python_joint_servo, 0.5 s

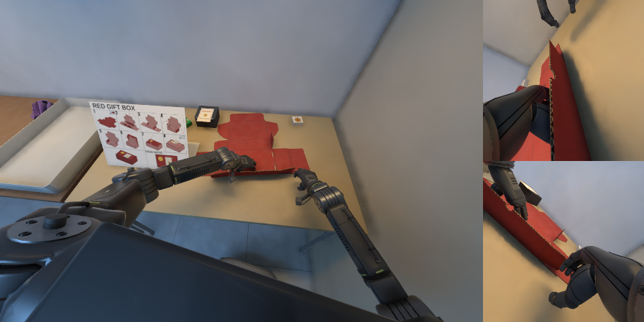R joints 10 27 -34 100 12 -41 20, 514 -114 848, 26 11 -96, 89 36 28, 39, tips 13 13 104, 18 65 105, 3 65 105, -10 65 102, -23 68 92. L joints 36 33 -64 79 43 -37 -13, 541 128 793, 18 14 -97, -60 80 1, 81, tips 13 10 103, 19 -90 104, 3 -90 105, -11 -90 102, -24 -88 86. Torso joints 812. Base. Head 16 54. Camera 117 21 1473, 56 16 -81, 28 -96 0
right.servo_j([0.172, 0.474, -0.595, 1.752, 0.214, -0.724, 0.351])
right.gripper.move(0.039)
right.move_thumb(0.013, 0.013, 0.104)
right.move_index(0.018, 0.065, 0.105)
right.move_middle(0.003, 0.065, 0.105)
right.move_ring(-0.010, 0.065, 0.102)
right.move_little(-0.023, 0.068, 0.092)
left.servo_j([0.634, 0.573, -1.115, 1.383, 0.755, -0.644, -0.224])
left.gripper.move(0.081)
left.move_thumb(0.013, 0.010, 0.103)
left.move_index(0.019, -0.090, 0.104)
left.move_middle(0.003, -0.090, 0.105)
left.move_ring(-0.011, -0.090, 0.102)
left.move_little(-0.024, -0.088, 0.086)
torso.move(0.812)
base.move(0.000, 0.000, 0.000)
head.move(0.283, 0.946)

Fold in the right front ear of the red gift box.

right.servo_j([0.389, 0.387, -0.694, 1.407, 0.353, -0.581, 0.237])
right.move_thumb(0.013, 0.014, 0.104)
right.move_middle(0.003, 0.066, 0.105)
right.move_little(-0.023, 0.067, 0.092)
left.servo_j([0.655, 0.539, -1.147, 1.319, 0.789, -0.685, -0.259])
left.gripper.move(0.072)
left.move_index(0.019, -0.084, 0.105)
left.move_middle(0.011, -0.086, 0.108)
torso.move(0.811)
base.move(0.000, 0.000, 0.001)
